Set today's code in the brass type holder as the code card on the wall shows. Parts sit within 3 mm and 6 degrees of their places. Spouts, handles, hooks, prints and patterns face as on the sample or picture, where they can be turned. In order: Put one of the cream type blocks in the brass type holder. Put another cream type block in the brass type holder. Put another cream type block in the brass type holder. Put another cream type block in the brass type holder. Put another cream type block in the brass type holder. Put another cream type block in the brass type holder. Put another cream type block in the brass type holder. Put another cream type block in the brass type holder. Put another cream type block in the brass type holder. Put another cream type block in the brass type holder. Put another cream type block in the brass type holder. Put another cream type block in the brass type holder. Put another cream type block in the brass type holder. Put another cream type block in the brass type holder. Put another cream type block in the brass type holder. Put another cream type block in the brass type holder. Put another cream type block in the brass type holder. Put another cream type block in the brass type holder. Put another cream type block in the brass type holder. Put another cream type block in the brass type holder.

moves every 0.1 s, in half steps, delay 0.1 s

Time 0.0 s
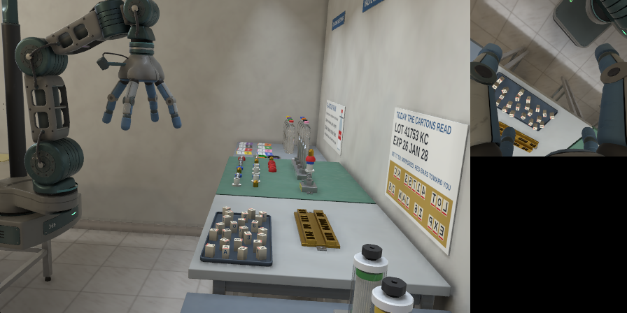C512 R441534518500600500519500598161t500407658i593500658m500593658r407500658e376499528

hold
Ri503500499r497500499
Ri511500495r489500495
Ri518500490r482500490
Ri523500486r477500486
Ri515500490r485500490
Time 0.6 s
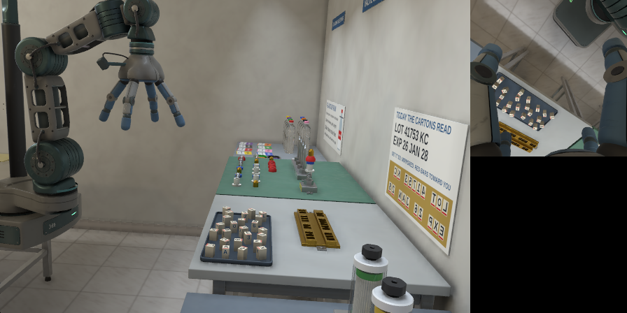C512 R441534518500600500519500598161t500407658i605500652m500593658r395500652e376499528

Ri514500490r486500490
Ri509500492r491500492
hold
Rt500501500m500499500
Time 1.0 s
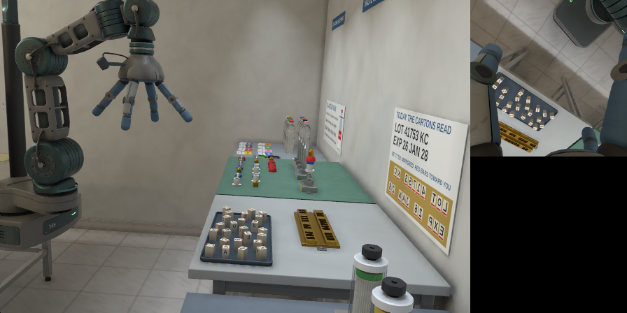C512 R441534518500600500519500598161t500407658i622500640m500593658r378500640e376499528

R494502510501508497500t500512500m500488500
R485506528500518496500
R471512553504534494500t500511499m500489499
R460518576506548490500t500511499m500490499
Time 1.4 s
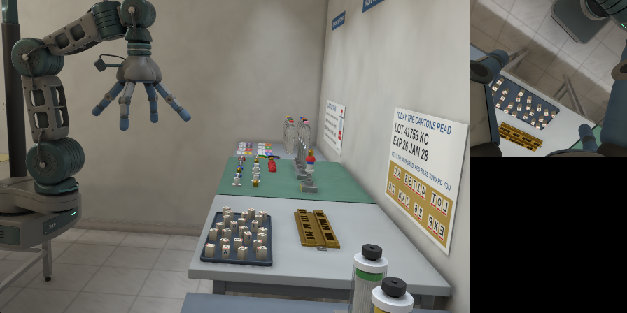C512 R439535522502600500528499596146t500418658i624500638m500583658r376500638e373499530

R453520589510558488500t500511500m500489500
R451520594512560489500t500512500m500488500
R459518579512550494500t500513500m500488500
R471512553510534497500t500512500m500488500
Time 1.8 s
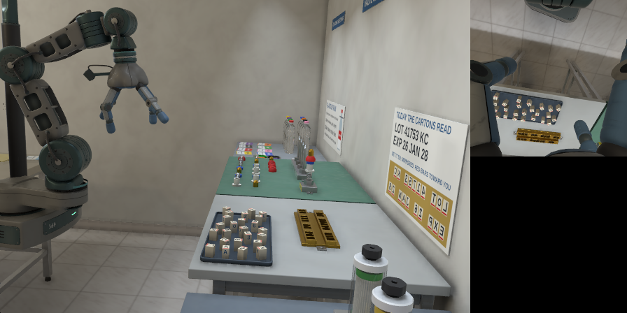C512 R431539538511599504560491580124t500430657i624500638m500572658r376500638e359505535

R485506528506518499500t500512500m500488500
Rt500512500m500488500
R499500503t500512500m500488500
R500498500501500502500t500512500m500488500
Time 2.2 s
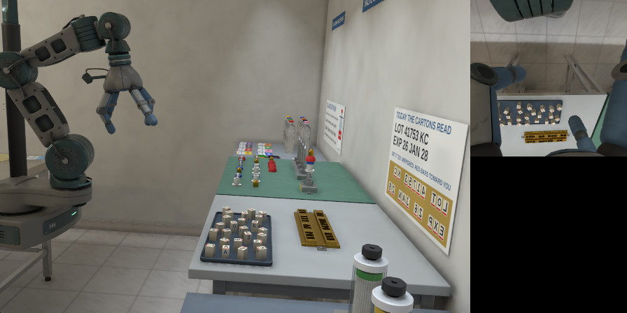C512 R427541546513599506572486568091t500447657i624500638m500556658r376500638e354508537

Rt500512500m500488500
R500500500500500500500t500512500m500488500
Rt500512500m500488500
Rt500512500m500487500
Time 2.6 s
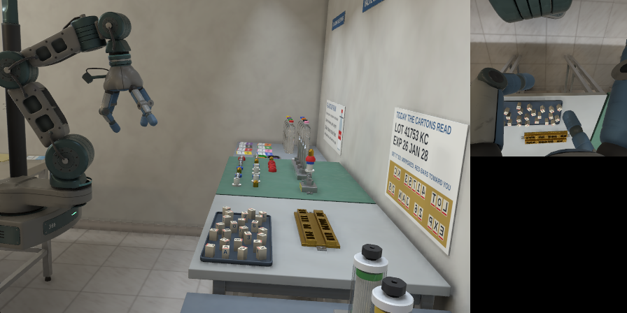C512 R427541546513599506572486568062t500462657i624500638m500543658r376500638e354508537

R500496500t500512500m500487500
R500484500t500505500m500487500e498484501
R500466500t500505500m500494500e498466501
R500452500t500503500m500494500e500454500
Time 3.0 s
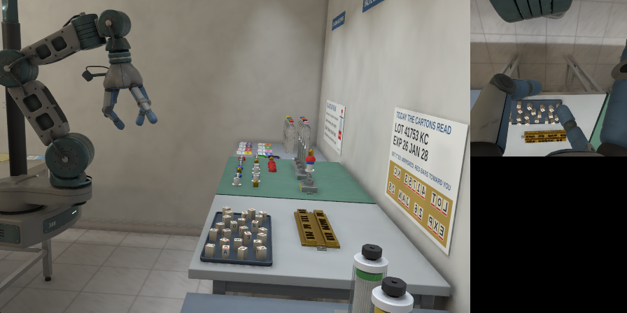C512 R427538546513599506572486568035t500474658i624500638m500528658r376500638e354507537

R500448500t500504499m500495498e501454502
R500450500t500510495i497500502m500484493r503500502e501456502
R500458500t500503499i499500500m500495498r501500500e500458500
R500474500t500507497i497500503m500489495r503500503e496466497
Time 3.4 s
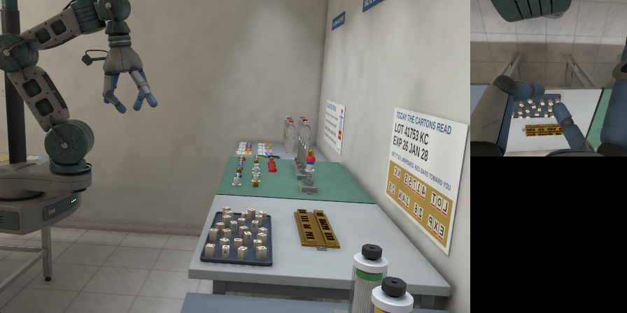C512 R427528546513599506572486568018t500481655i623500639m500518654r377500639e354497537

Rt500509496i494500505m500487493r506500505e496482497
Rt500495502i502500499m500507503r498500499
Rm500511506
hold
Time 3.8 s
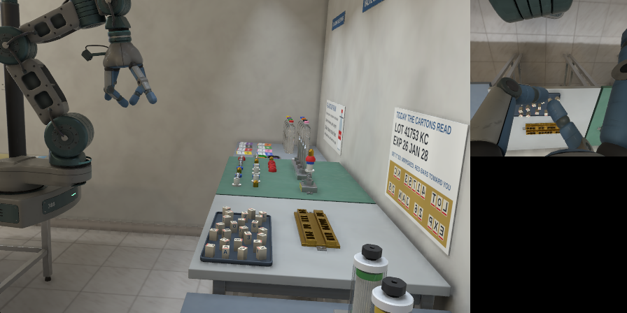C512 R427526546513599506572486568011t500483655i621500641m500513653r379500641e354493537

hold
hold
B506500500
B517500501
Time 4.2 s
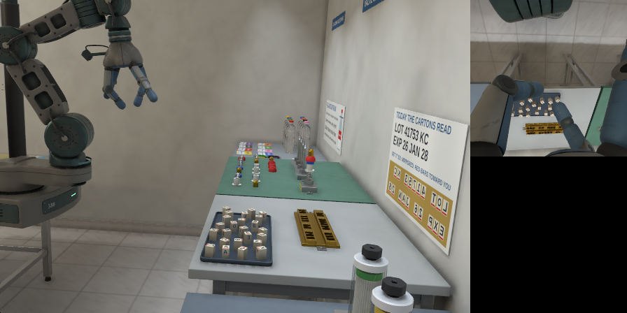C512 R427526546513599506572486568026t500477657i624500638m500522658r376500638e354493537

B529500503
B540500504
B550500505
B557500505
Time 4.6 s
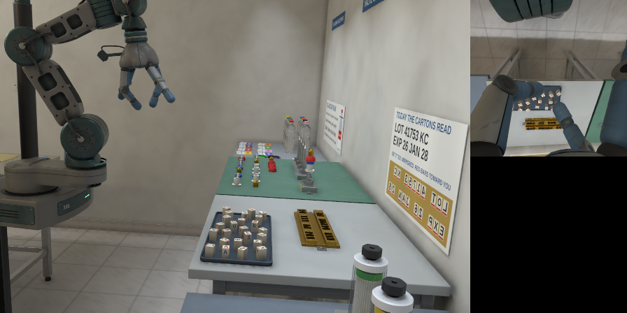C512 R441526544513599506572486568026t500477657i624500638m500522658r376500638e365493535

B562500506
B563500506
B562500506
B559500505
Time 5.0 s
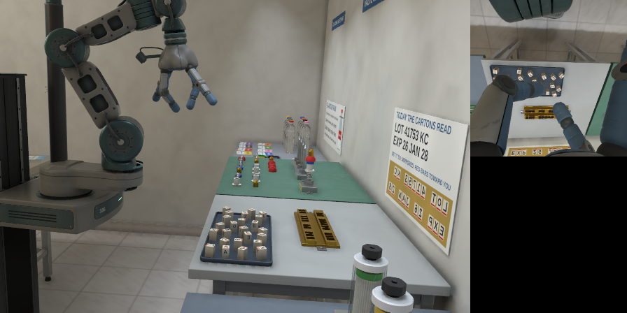C512 R464526541513599507571486569026t500477657i624500638m500522658r376500638e391493531

B553500504
B543500504
B532500503
R496498500 B521500502
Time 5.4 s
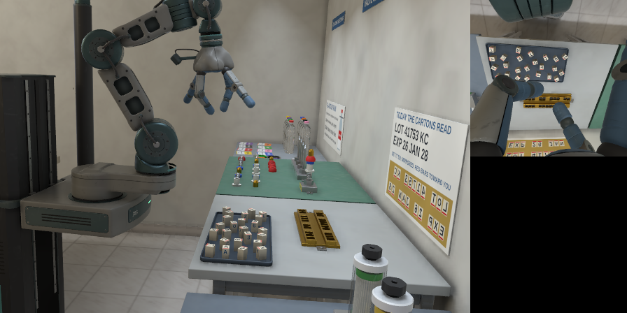C512 R489526538512599507570486570027t500477657i624500638m500522658r376500638e414493527

hold
hold
hold
hold
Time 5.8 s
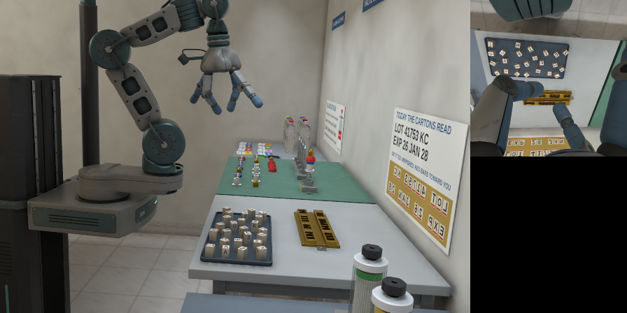C512 R492526538513599507570486571027t500477657i624500638m500522658r376500638e420493527

hold
hold
hold
hold
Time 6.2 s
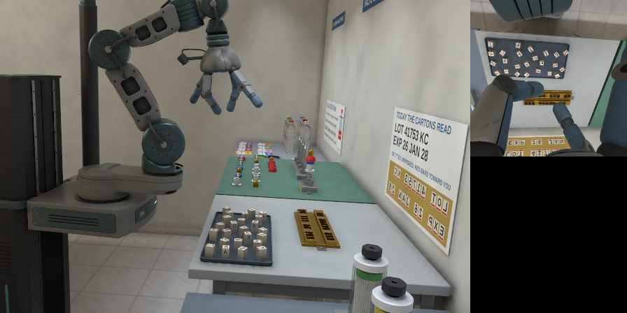C512 R492526538513599507570486570027t500477657i624500638m500522658r376500638e420493527

hold
Re503498479
Re505498457
Re505496448
Re508494449
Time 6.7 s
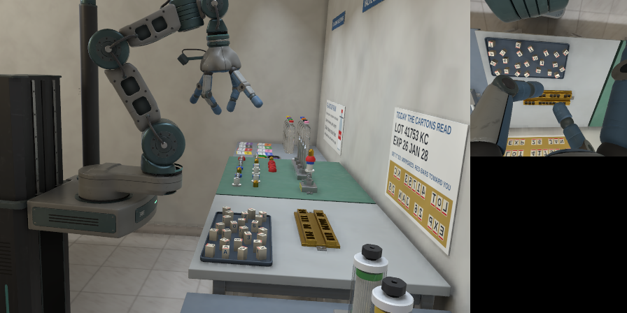C512 R492526538513599507570486570027t500477657i624500638m500522658r376500638e420492522

Re509492451
Re509492453
Re510492454
Re511490456
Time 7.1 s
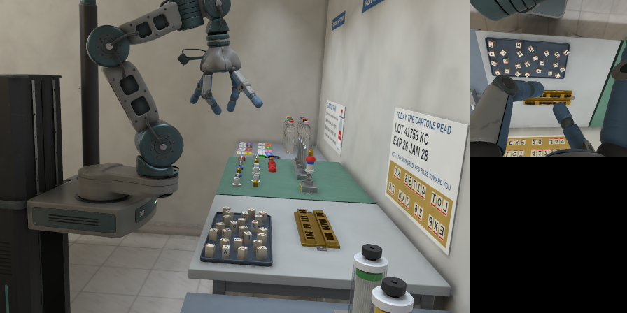C512 R492526538513599507570486570027t500477657i624500638m500522658r376500638e422491513

Re510488459
Re509488464
R503516496500502500500
R509536491501504502500
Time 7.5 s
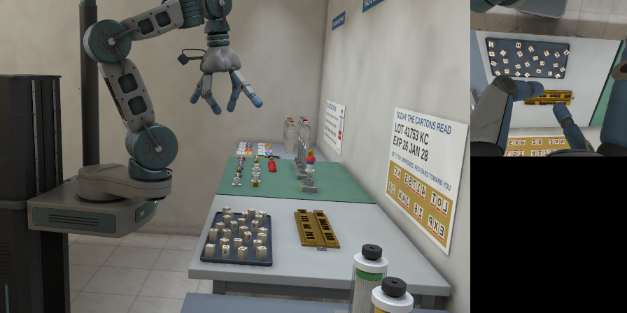C512 R492526538513599506570486570027t500477657i624500638m500522658r376500638e424489505

R515560486499508503500e501494484
R519578479497510504500e505486479
R521590476498510505500e506484490
R524602477498512505500
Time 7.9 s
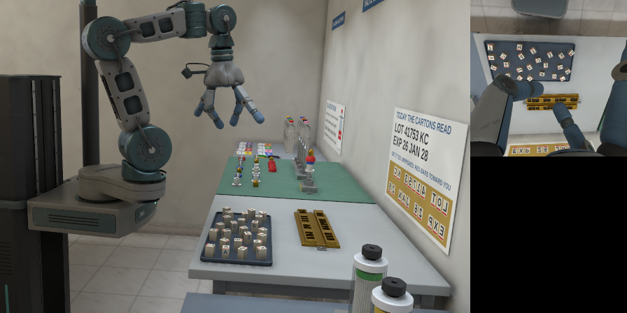C512 R495537535511599505574489567027t500477657i624500638m500522658r376500638e424487501

R527612473498514505500
R528616470498514505500
R528618470498514505500
R528618470498514505500
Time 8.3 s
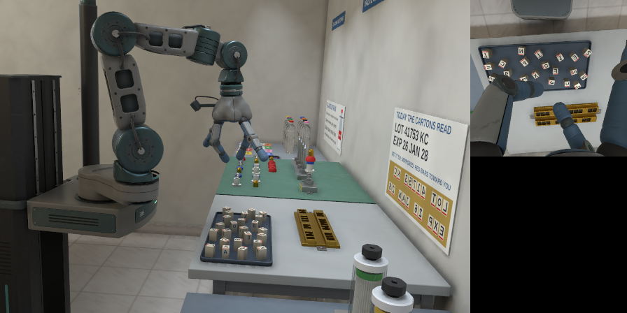C512 R500560529506600503580493560027t500477657i624500638m500522658r376500638e429485504

R529618469498514505500
R529616469497514504500
R526610471497514504500
R520582478497510504500
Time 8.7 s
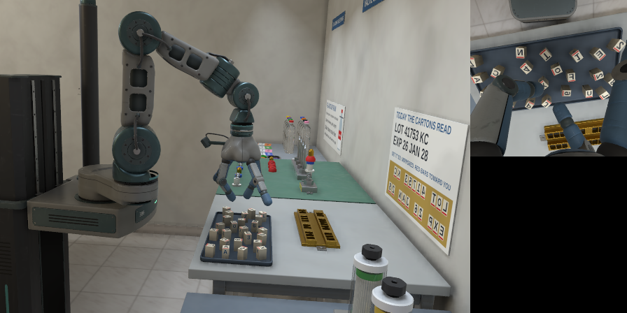C512 R505582524502600501585498553027t500477657i624500638m500522658r376500638e444484508

R513552486498506501500
R506524495
hold
hold
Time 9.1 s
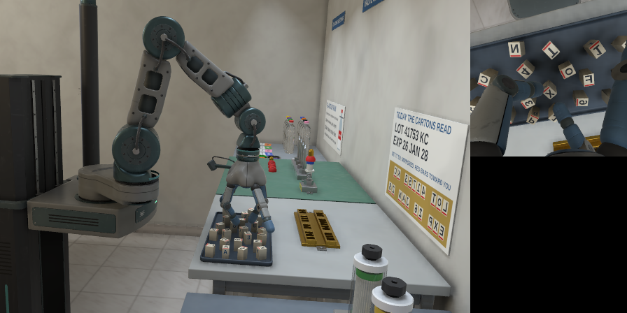C512 R509597520500600500588500547027t500477657i624500638m500522658r376500638e455485510

hold
hold
R500512500500502500500
R501524502
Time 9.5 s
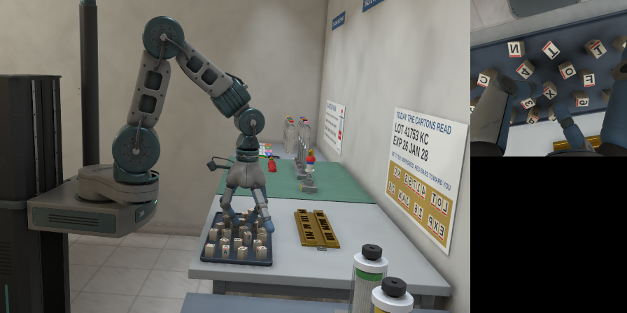C512 R509598520500600500588500547027t500477657i624500638m500522658r376500638e455485510

R501528502
R500522500t500504501m500495500
R500514500
R500506500t500505500m500494500
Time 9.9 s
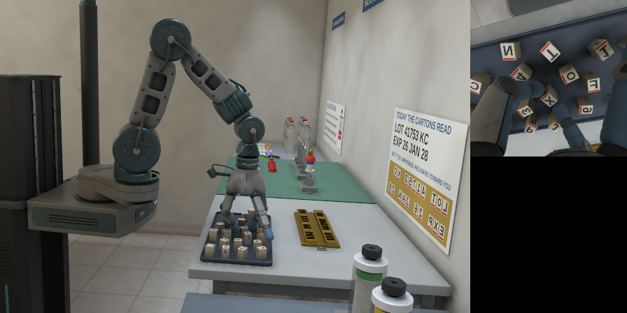C512 R509603520500600500589500546023t500479658i624500638m500521658r376500638e459486511

Rt500506500m500494500
R500498500t500502499m500499499
R500488500t500502499i499500501m500496498r501500501
R500476500i498500502r502500502
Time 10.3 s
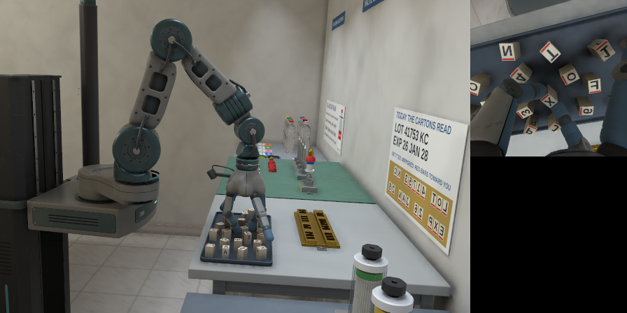C512 R509603520500600500589500546018t500482658i624500638m500518658r376500638e459486511

R500458500i497500503r503500503
R502446499500502500500
R520454499501508502500
R543470501501516502500
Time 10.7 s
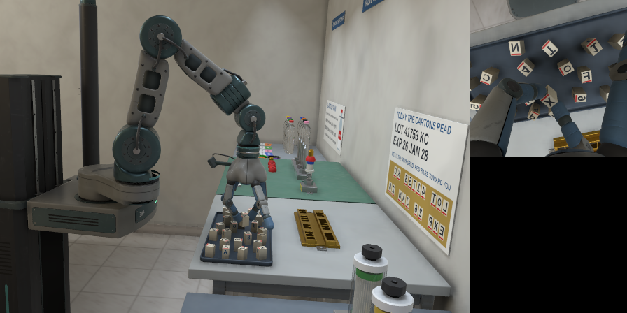C512 R509595520501600500589500546017t500482658i622500640m500518658r378500640e454485510

R576488499500526500500
R597496498500534500500
R608502497500538500500e590530513
R611504497500540500500e589534511
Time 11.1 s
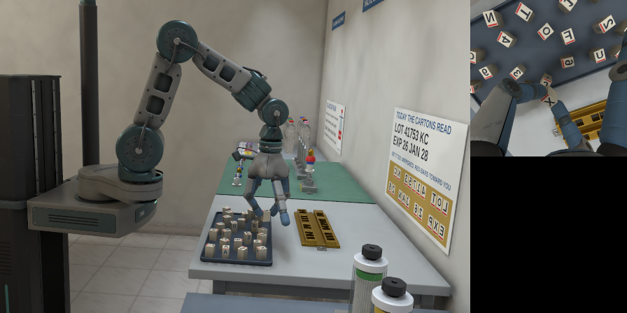C512 R526591520499600500596501527017t500482658i621500641m500518658r379500641e463487512

R610506496499540498500
R606508497499538498500
R580512499499528498500
R551514499499518498500
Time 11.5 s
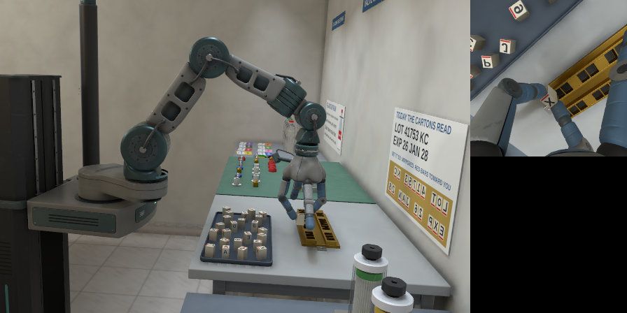C512 R546592519499600500600501502017t500482658i621500641m500518658r379500641e482495515

R523508497
hold
R500500500
R498500501499500498500
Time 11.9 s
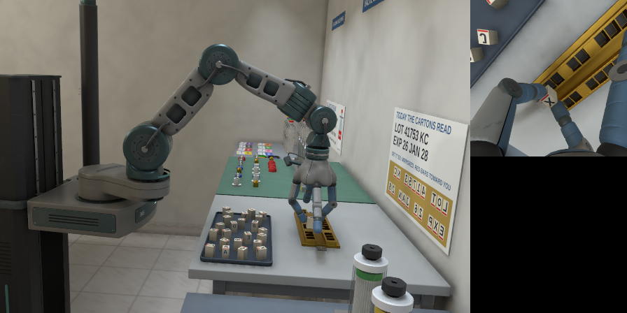C512 R553594519499600500600501494017t500482658i621500641m500518658r379500641e488498516

hold
hold
R502514499
R503528501
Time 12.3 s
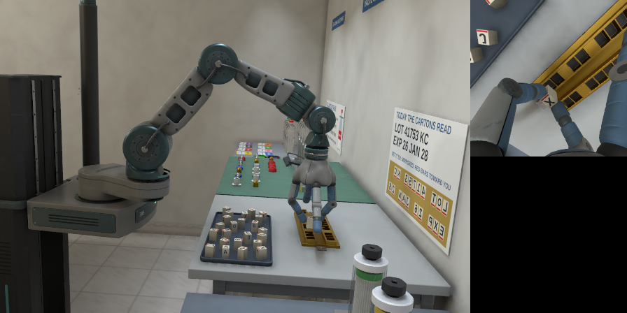C512 R553594519500600500600500494017t500482658i621500641m500518658r379500641e488498517

R503532501
R501526502
R498520501
R500516500
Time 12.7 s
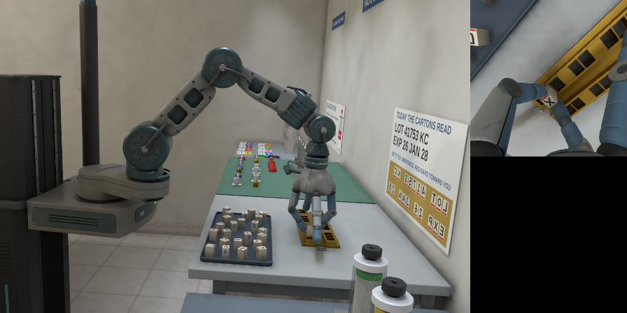C512 R553600519500600500600500494017t500482658i621500641m500518658r379500641e490500517

hold
hold
R500500500
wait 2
R500498500t500501500m500498499
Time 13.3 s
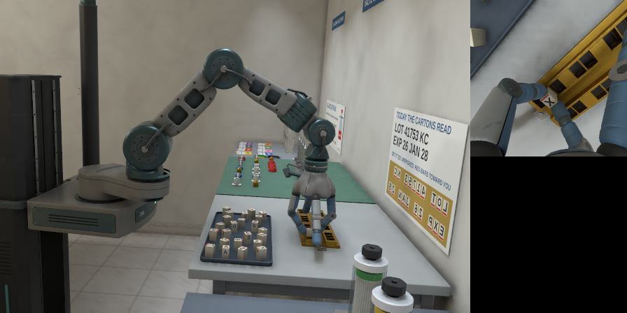C512 R553602519500600500600500494017t500482658i621500641m500518658r379500641e491501517

Rt500501500m500499500
R500498500t500498500m500502500
R500496500t500496500m500505500
R500478500t500495500m500505500
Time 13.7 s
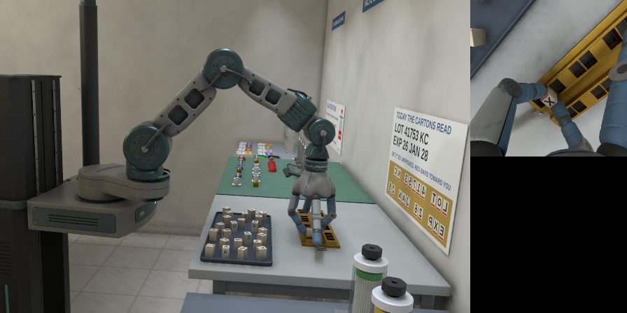C512 R553602519500600500600500494019t500481658i621500641m500519658r379500641e491501517

R495460498500504500500t500497500i501500499m500504500r499500499
R478462493500514500500i502500498r498500498
R457478486500528500500t500500499m500500499
R426490477500548500500i502500498r498500498
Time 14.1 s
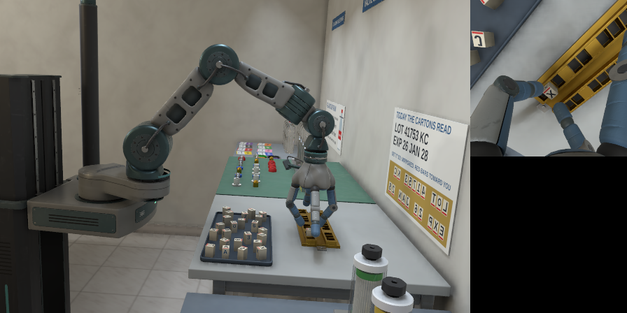C512 R552596518500600500599500489028t500477658i622500640m500523658r378500640e487498516

R400498468500566500500
R388502465500572500500
R391506466501570502500i501500499r499500499
R418512475501554502500
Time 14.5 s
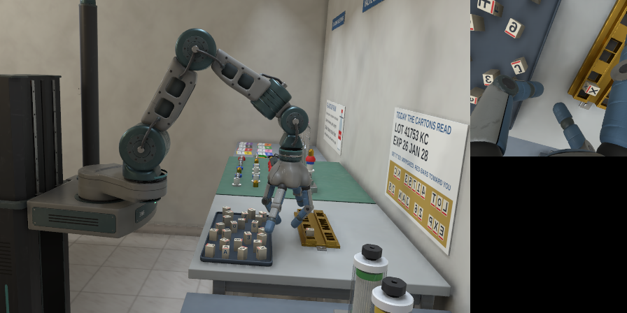C512 R536595513501600499589499455027t500477657i623500639m500523657r377500639e473490513

R447516484501536502500
R476512492
R492504497501504502500
R500500500500500500500
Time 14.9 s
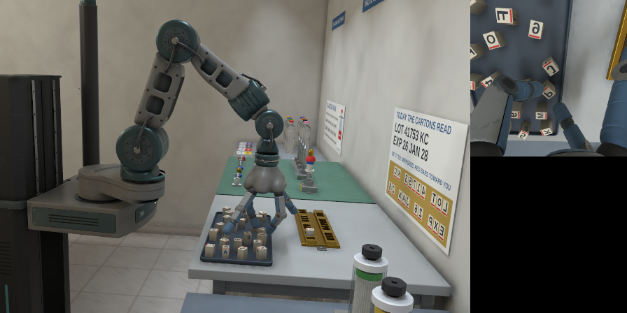C512 R520598509500600500568500427027t500477657i624500638m500523657r376500638e464487511

hold
hold
R500512500
R500524500
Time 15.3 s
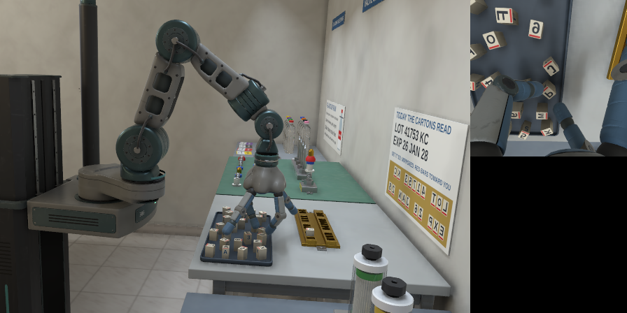C512 R520598509500600500568500427027t500477657i624500638m500523657r376500638e464487511

R498528501
R498522501t500504500m500496500
R500514500
Rt500504500m500496500e504506494
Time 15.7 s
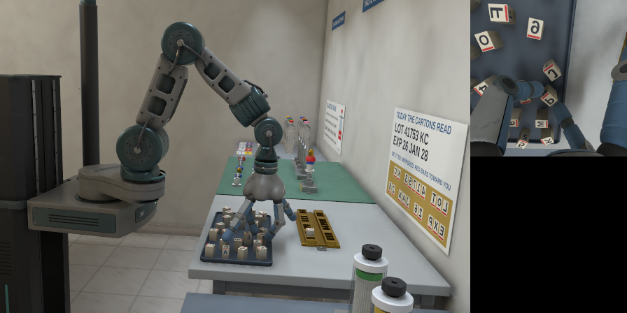C512 R520603509500600500568500427026t500478657i624500638m500522657r376500638e468488511

Rt500505500m500495500
R500498500
R501488502t500500499m500499499
R501476502t500501499i499500501m500497498r501500501
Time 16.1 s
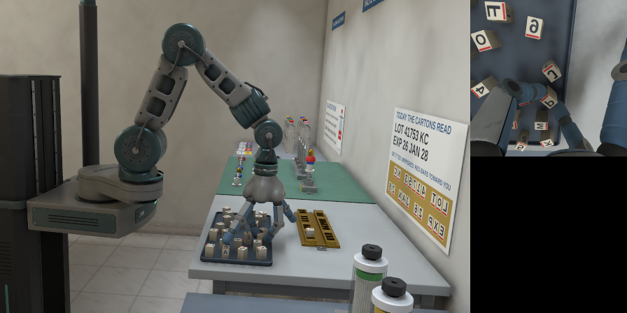C512 R520603509500600500568500427018t500482658i624500638m500519658r376500638e468488510

R500458500i498500502r502500502
R503446501t500503500i497500503m500496499r503500503
R521452510500488500500t500503499
R544468520501470502500
